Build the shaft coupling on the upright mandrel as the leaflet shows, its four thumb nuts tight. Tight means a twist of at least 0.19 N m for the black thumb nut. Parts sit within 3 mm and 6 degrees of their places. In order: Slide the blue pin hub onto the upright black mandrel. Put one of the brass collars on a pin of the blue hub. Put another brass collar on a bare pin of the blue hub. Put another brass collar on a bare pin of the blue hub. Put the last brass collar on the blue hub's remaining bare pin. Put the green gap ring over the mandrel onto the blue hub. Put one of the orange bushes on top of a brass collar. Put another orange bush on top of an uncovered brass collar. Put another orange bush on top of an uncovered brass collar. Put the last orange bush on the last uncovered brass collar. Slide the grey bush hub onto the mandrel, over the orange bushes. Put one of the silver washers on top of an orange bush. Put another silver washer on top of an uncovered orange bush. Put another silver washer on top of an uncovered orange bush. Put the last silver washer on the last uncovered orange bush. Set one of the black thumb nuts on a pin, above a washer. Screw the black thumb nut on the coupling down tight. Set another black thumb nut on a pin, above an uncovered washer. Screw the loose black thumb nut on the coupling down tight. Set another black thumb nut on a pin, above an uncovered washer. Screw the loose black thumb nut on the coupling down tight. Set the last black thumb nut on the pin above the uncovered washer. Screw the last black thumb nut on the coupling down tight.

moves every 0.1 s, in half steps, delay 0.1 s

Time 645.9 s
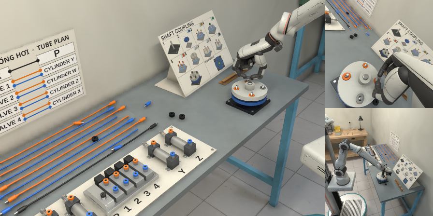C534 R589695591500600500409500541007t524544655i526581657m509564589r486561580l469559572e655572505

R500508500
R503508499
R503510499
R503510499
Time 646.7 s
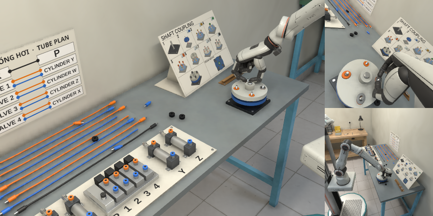C534 R589699591500600500409500541007t524544655i526581657m509564589r486561580l469559572e654572507

hold
Rt502507498i501495498m500500501l500500501
Rt502508497m500499502r500499501
hold
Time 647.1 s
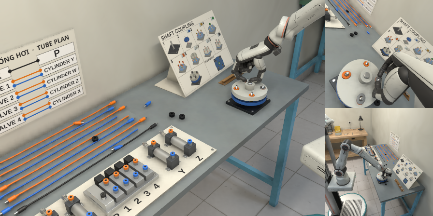C534 R589699591500600500409500541007t524544655i526581657m509564589r486561580l469559572e654572507

Rt502509496i501493497
Rt501506498i500496498
R501498498t500501500i500499500m500500499
Rt500499500i500501500
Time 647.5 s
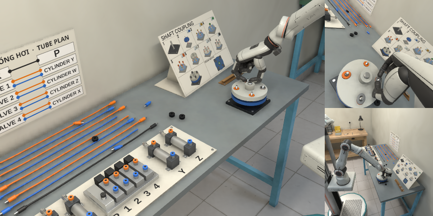C534 R589699591500600500409500541007t524544656i526581657m509563591r486560581l469559573e654572507

R501496498t500498500i500502500
Rt500497500i500503500
Rt500497500i499504500m500500501
R502492501t500494500i499511500m500499507r500497504l501497504
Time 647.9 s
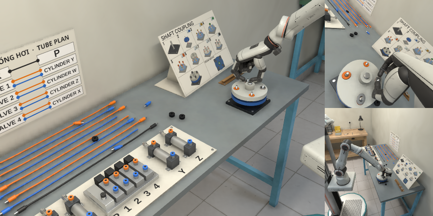C534 R589699591500600500409500541010t524541656i526583657m509563590r486560581l469559573e654572506

R503480503t500494500i499512500m500499508r500497509l500498504
R503474514500504500500t500497499m499500509r500498508l501498508
R505486544500508500500t500501499m499500508r500500506l501499506
R505500572500512500500m500500507r500500503l501499506
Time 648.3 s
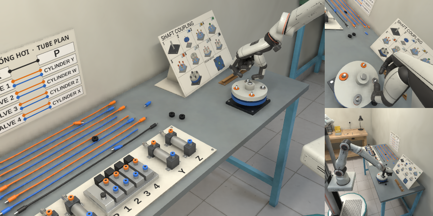C534 R589695594500600500410500543021t524536655i525595657m509562599r486557589l469556580e655572506

R506514588500516500500r500500503
R506518592502520501500m500500502r500500503
R508522593502522501500l501500501
R508522593502522501500
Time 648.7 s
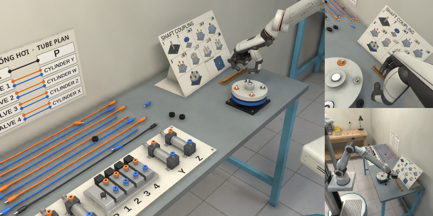C534 R590699613500600499416501554020t524538654i524596657m509562605r486557593l469556584e652577517

R506520592502520501500
R505518589504520501500
R507518586504518501500
R506518575504514501500
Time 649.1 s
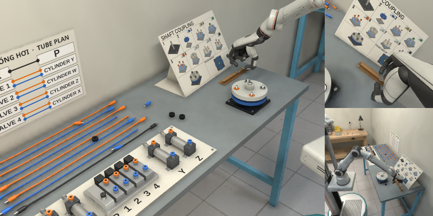C534 R592704635500600498426501567020t524538654i525596657m509562605r486557594l470556584e649589533

R504512557504510500500
R502506535
R501500515
hold
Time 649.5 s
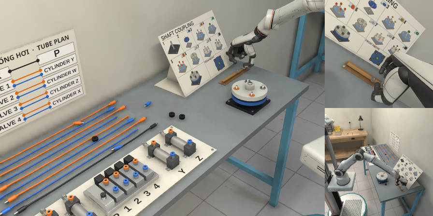C534 R593707644500600499429501570020t524538654i525596657m509562605r486557594l470556584e648594538

hold
hold
hold
R493512495
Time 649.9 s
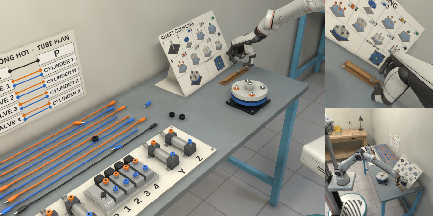C534 R593707644500600500429500570020t524538654i525596657m509562605r486557594l470556584e648594538

R486524491
R486532491499500502500
R491530495
R497524497
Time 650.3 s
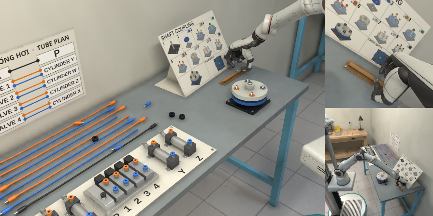C534 R590713643500600500429500570020t524538654i525596657m509562605r486557594l470556584e646596539

R499516497
R501506498
hold
hold
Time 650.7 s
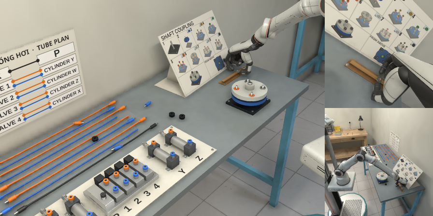C534 R589716643499600500429500570020t524538654i525596657m509562605r486557594l470556584e646597540

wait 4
Rt500505500i500494500
Rt500511500i501488500
Rt500511500i501487500
Rt500508500i500494499
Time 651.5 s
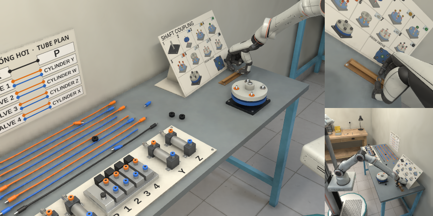C534 R589715643499600500429500570006t524547655i525586657m509562605r486557594l470556584e646597540

Rt500505500i500495499
R503498499t500495499i500497498r500500499
Rt500495498i501495497m500500497r500500497l500500497
Ri501496498m500500495r500500496l500500496
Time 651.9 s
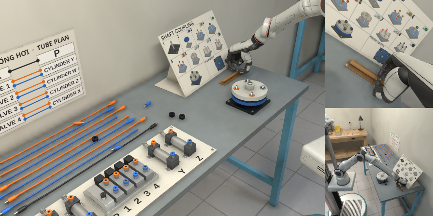C534 R590715643499600500429500570005t524546655i525584657m509562605r486557593l470556584e646597540

Rt501503499i501494499r500500496
Rm500500496r500501496l500501497
Rm500500497
Ri500496499r500501497l500501498
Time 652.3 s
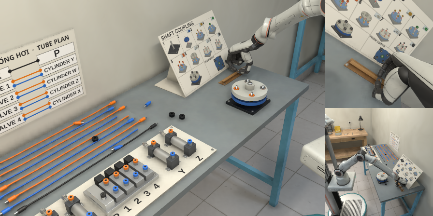C534 R590715643499600500429500570006t524544654i526580656m509562599r486558588l469556579e646597540

Rt500505499m500500498
R501494498
R501484498
R499468497500502500500
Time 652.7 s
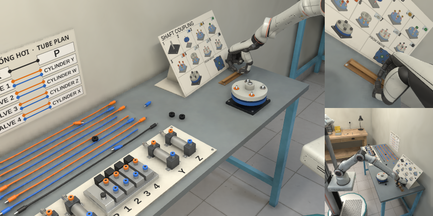C534 R590714643499600500429500570005t524544655i526580657m509562597r486558586l469557578e646596539

R500452494500506500500
R498438478500510500500
R491426456500514500500
R485434431501518498500
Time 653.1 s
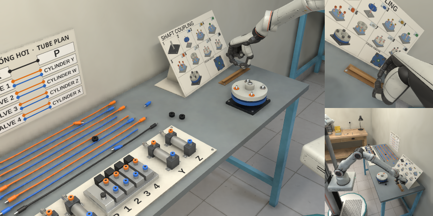C534 R589703640499600500433499575005t524544655i526580657m509562597r486558586l469557578e647591535

R482460410499520497500
R478480404498520499500
R481488414499518497500
R484490422499516497500
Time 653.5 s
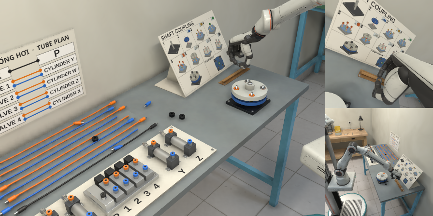C534 R584695620499600501447499585005t524544655i526580657m509562597r486558586l469557578e647578515

R484490424498516499500
R485490426498516499500
R485490426499516497500
R484490422499516497500
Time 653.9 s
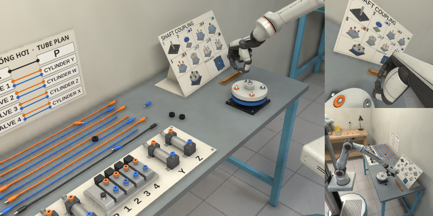C534 R581693606499600501457499590005t524544655i526580657m509562597r486558586l469557578e648573506

R482490416498516499500
R481492412498516499500
R482496406496516499500
R484506417497514497500
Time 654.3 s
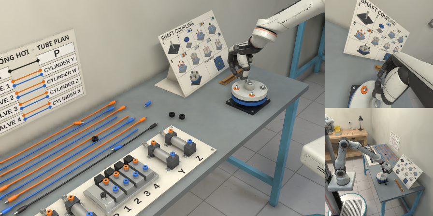C534 R576691585499600501470499595005t524544655i526580657m509562597r486558586l469557578e651569493

R490520447499508497500
R495524473
R500514489
hold
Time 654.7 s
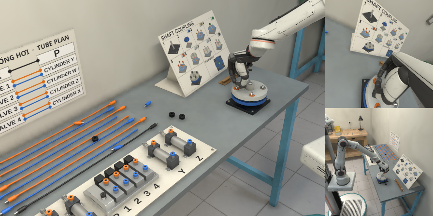C534 R574694578500600501474499596005t524544655i526580657m509562597r486558586l469557578e651569491

hold
hold
hold
R502500501
R501504503
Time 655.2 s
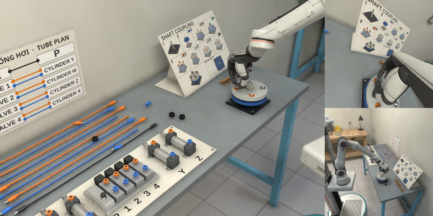C534 R574695578500600501473500596005t524544655i526580657m509562597r486558586l469557578e650569492

R500508504
R500508504
R502508501
R503510499
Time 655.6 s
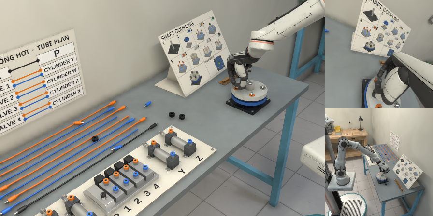C534 R574696579501600500473500596005t524544655i526580657m509562597r486558586l469557578e649570493

R503510499
R503510499
R503510499
R503510499
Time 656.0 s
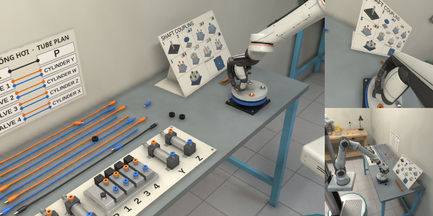C534 R574699578501600500473500596005t524544655i526580657m509562597r486558586l469557578e648570494

R502506501
R503498499
R503498499
hold
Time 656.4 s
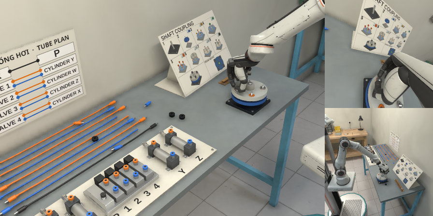C534 R574699578500600500473500596005t524544655i526580657m509562597r486558586l469557578e648570494

hold
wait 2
Rt500504498i501496498
R503496499t500502499i500498499
Rt500499500i500501500
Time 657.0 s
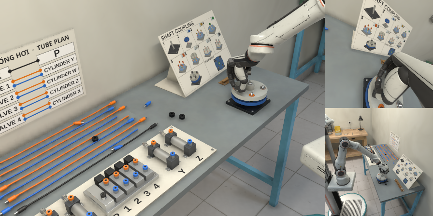C534 R574699578501600500473500596005t524544655i526580657m509562597r486558586l469557578e648570494

R502496501
R502496501t500498500i500502500
R503492499t500497500i499503500
R503478499t500495500i499504500
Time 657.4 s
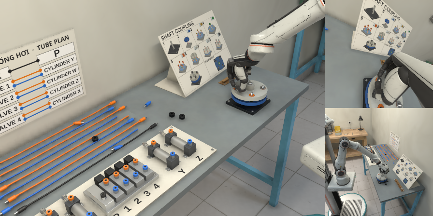C534 R574699579501600500473500596007t524543655i526581657m509562597r486558586l469557578e648570494

R503460503499498502500t500492501i499512500m500500503r500500503l500500502
R509440522499492502500t500494500i499512499m500499505
R519434546500486500500t500498500i499509500m500498505r499501504l500500502
R529462572500484500500t500502499m500500505r500500503l500500502
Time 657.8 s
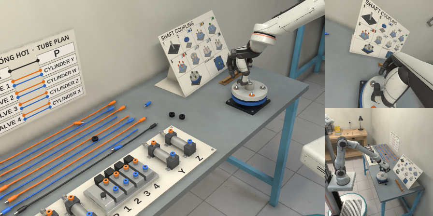C534 R576687583500600501468499595021t524536655i524594656m509561601r486558589l469557580e653568491

R534500592500482500500m500501504r500500503l500500502
R534522592500482500500l500500502
R533524585500484500500r500499502l501500502
R531524578502484501500r500499502
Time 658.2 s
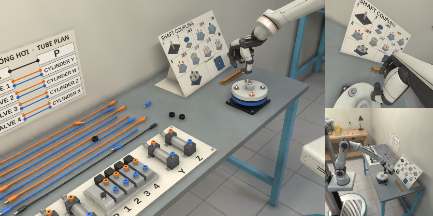C534 R582689600500600499457501590019t524538655i524595657m509562605r486558592l469557582e651570499

R530524573504484501500l501499501
R531524571502484501500l500499501
R530524573502484501500l500499501
R531526578501484503500
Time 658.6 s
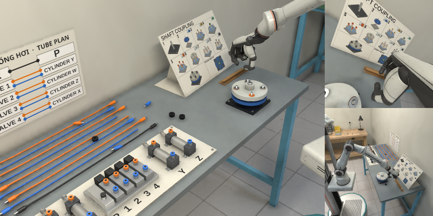C534 R589695619501600499444501583019t524538655i524595657m509562605r486557594l469556584e649577515

R533528583501484503500
R537530590502482501500
R536530592502482501500
R534530592502484501500
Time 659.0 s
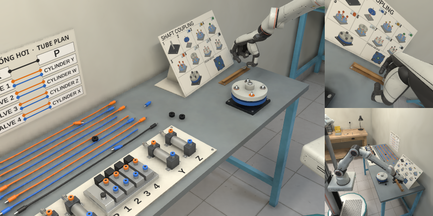C534 R596702639500600499434501575019t524538655i524595657m509562605r486557594l469556584e650587531

R531528582502488501500
R525522560501494503500
R516514538
R505506515504500501500
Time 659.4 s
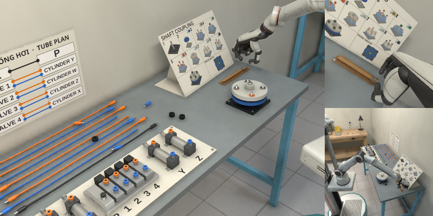C534 R602707653500600499429501571019t524538655i524595657m509562605r486557594l469556584e651598543

hold
hold
R501498498
hold
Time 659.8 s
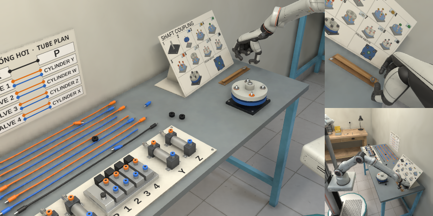C534 R602707653499600500429500571019t524538655i524595657m509562605r486557594l469556584e651598543

hold
R493510495
R486524491501498498500
R485532490
R490530492
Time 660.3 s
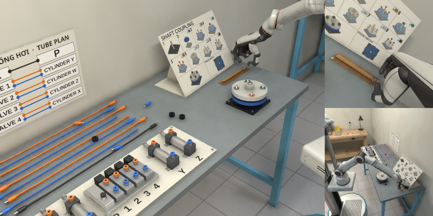C534 R599711652500600500429500570019t524538655i524595657m509562605r486557594l469556584e650600544

R496524494
R499516497
R501506498
hold
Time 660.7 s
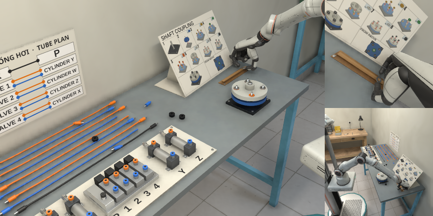C534 R598715652500600500429500570019t524538655i524595657m509562605r486557594l469556584e649601545

hold
hold
Rt500503500i500497500
Rt501508500i501491500
Rt501511500i502488500
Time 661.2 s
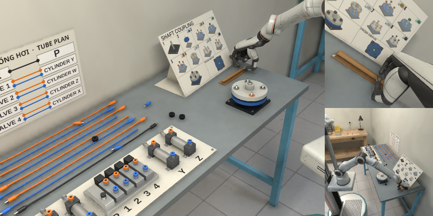C534 R599715652500600500429500570015t524541655i524592657m509562605r486557594l469556584e649601545

Rt500510500i501488500
Ri501494500
Rt500494499i500499499
Rt501497498i501497497m500500498r500500498l501500498
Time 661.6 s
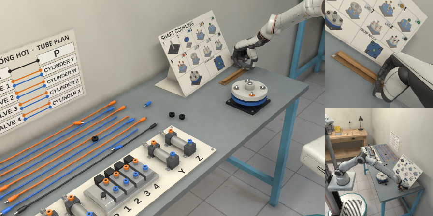C534 R599715652500600500429500570004t524548656i525584658m509562605r486557594l469556584e649601544

Rm500500496r500500496l501501496
Rt500504499i500494499m500500495r500500496
Rt500505499i501494499m500500495r500500496l501501496
Rt500504499m500500495r500500496l500501497
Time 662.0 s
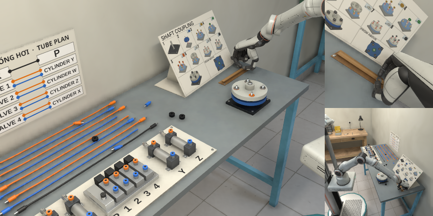C534 R599715652500600500429500570006t525544654i526582657m509562600r486557589l470557580e649601544

Ri501496498m500500496r500500496l500501497
Rm500500496r500501496l500501497
Rm500501497l500501497
Rm500501497r499501498
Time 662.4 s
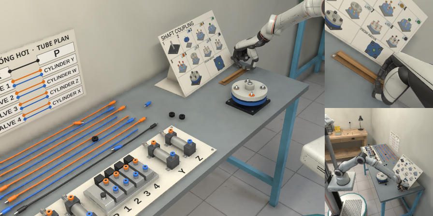C534 R599715652500600500429500570006t525544654i526581657m509562595r486558585l470558577e649601544

R501500498r499502498
hold
hold
R501490498r500501499
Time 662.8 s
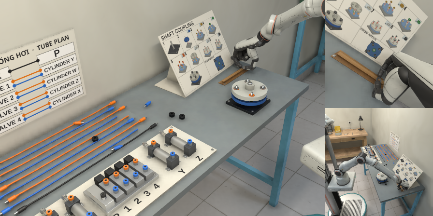C534 R599715652500600500429500570007t525544654i526581657m509563593r486559583l469558575e649601545

R501478498i501495498m500501499l500500499
R500456494500498500500i501496498
R499438485500496500500
R497426463500494500500l501500500
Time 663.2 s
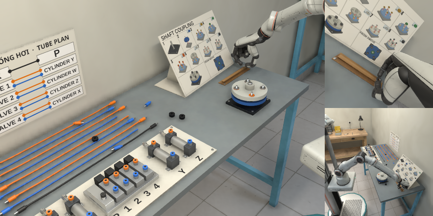C534 R598707650500600500428500569007t525544654i526581657m509564592r486560582l469558574e650597541

R492428435498492499500
R490446413498490499500i500495498
R490464400498488499500t500505498i500495497m500500499r500500499
R488476393498488499500i501494497m500500498r500501498l500501499
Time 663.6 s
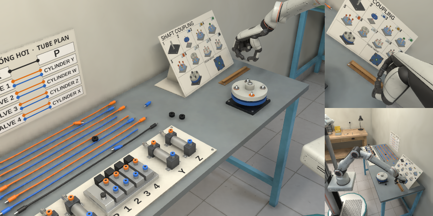C534 R596695633500600501423500564007t525544654i526581657m509564592r486560582l469558574e652584527

R488480393498488499500t500506498i501493496
R488482393497488501500t500507498l500501498
R487482391496486500500i501492496m500500499r499501499
R487482391496486499500
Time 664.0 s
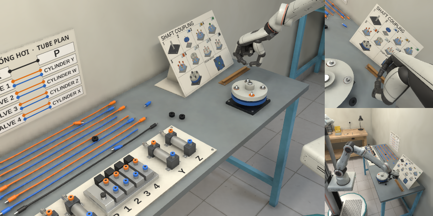C534 R593691610500600501418499557007t525544655i526581657m509564590r486561580l469560572e655574511

R488480393496488499500t500508497r500500499
R488480393496488500500r500500499
R488482393496488500500
R489482391496488499500
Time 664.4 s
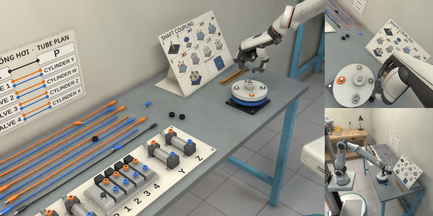C534 R591687590500600501413499550007t525544655i526581657m509564589r486561580l469560572e658569499

R488486393498488499500
R489508404497490501500
R492532418496492500500
R495542449
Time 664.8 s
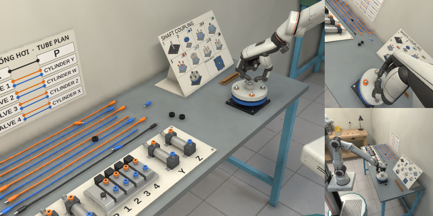C534 R588688566500600501410500543007t525544655i526581657m509564589r486561579l469560572e664566483

R499538478
R502524494t500506498
Rt500504499i501495497
R502498501500498500500t500503499m500500501r500500501l501499501
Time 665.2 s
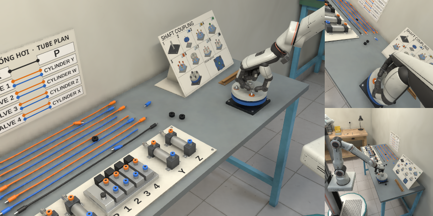C534 R588694563500600500409500542007t525544655i526581657m509564589r486561579l469560572e663566484

Rm500500502l501499502
Rr500499502
R501500498i501496498m500499502
hold
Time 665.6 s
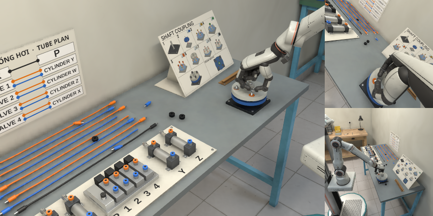C534 R588694563500600500409500541007t525544655i526581657m509563591r486560582l469559574e663566485

hold
hold
R499502497
R495504496
R498508495
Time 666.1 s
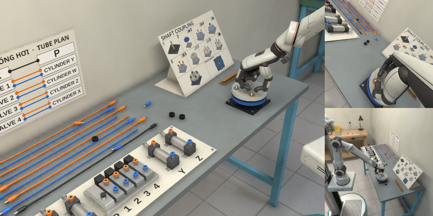C534 R587694563500600500409500542007t525544655i526581657m509563592r486560582l469559574e662567485

R499510497
R501510498
R503510499
R503510499
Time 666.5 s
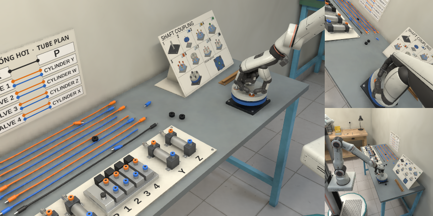C534 R587697563500600500409501541007t525544655i526581657m509563592r486560582l469559574e661567486

R502510501
R500510500
R502508501
R503506499
